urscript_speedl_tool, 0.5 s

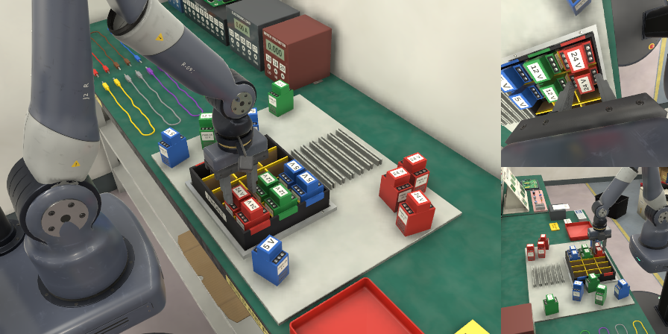R -67 661 696, -1 100 -1, -85 -1 -52, 43. Base. Camera 756, -5 65 76, 100 7 0

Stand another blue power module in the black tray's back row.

speedl(in_tool([0.066, 0.014, -0.080, 0.00, -0.01, 0.74]), a=5)
rq_move(154)
set_base([0.000, 0.000, 0.000])
